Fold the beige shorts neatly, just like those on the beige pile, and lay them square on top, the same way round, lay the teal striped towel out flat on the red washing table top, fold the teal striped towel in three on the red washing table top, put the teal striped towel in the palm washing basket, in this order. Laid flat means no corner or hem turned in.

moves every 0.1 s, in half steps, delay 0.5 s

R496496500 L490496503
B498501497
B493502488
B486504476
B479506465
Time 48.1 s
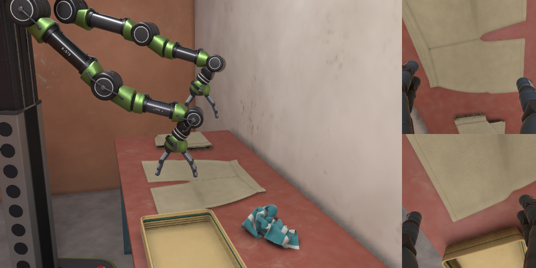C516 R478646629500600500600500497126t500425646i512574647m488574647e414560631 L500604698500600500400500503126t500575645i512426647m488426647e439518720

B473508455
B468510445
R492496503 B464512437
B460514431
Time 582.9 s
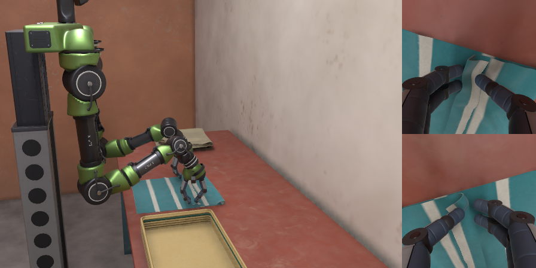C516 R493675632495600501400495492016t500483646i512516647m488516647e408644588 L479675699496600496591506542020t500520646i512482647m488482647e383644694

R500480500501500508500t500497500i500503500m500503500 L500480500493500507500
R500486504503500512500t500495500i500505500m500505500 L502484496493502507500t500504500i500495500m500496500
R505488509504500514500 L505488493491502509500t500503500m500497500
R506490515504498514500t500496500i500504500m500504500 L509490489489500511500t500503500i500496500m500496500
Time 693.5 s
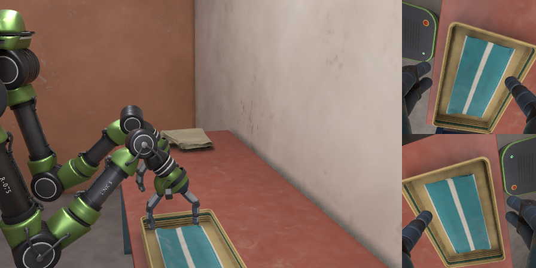C516 R485629501503600502400503492100t500441645i512558646m488557646e406627464 L468629566504600500591497542099t500558646i512442647m488442646e381627560

R498448498e500450500 L498448500e500450500
R498452500e498450498 L498452500e498450500
R498460500e494452497 L498460498e494450501
R498474500e494464497 L498474498e492464501
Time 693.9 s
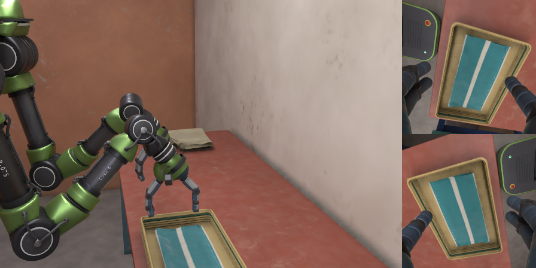C516 R485619501503600502400503492100t500441645i512558646m488557646e406616464 L468619566504600500591497542099t500558646i512442647m488442646e381616560

hold
L498496500
hold
hold
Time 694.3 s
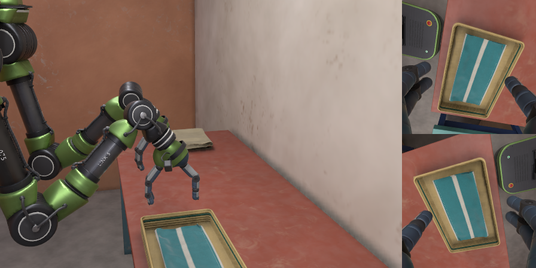C516 R485610501503600502400503492100t500441645i512558646m488557646e406607463 L468610566504600499591497542099t500558646i512442647m488442646e380607560

hold
hold
hold
hold
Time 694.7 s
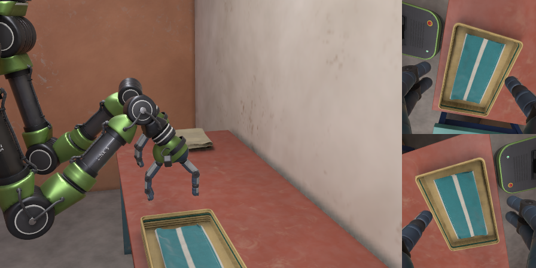C516 R485609501503600502400503492100t500441645i512558646m488557646e405604463 L468609566504600500591497542099t500558646i512442647m488442646e380604560

hold
hold
hold
hold
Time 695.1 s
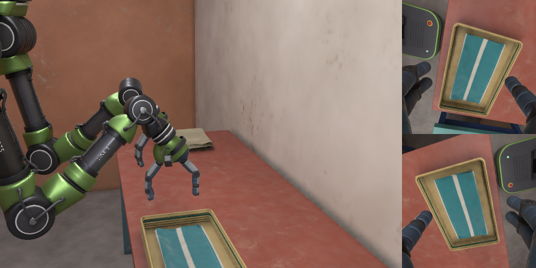C516 R485609501503600502400503492100t500441645i512558646m488557646e405604463 L468609566504600500591497542099t500558646i512442647m488442646e380604560

hold
hold
hold
hold
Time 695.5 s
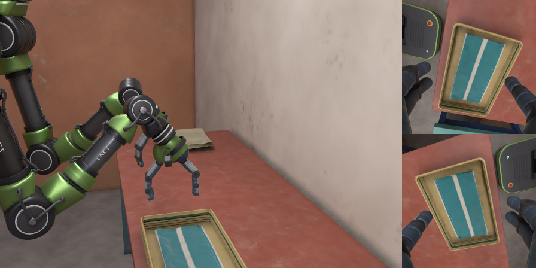C516 R485609501503600502400503492100t500441645i512558646m488557646e405604463 L468609566504600500591497542099t500558646i512442647m488442646e380604560

done
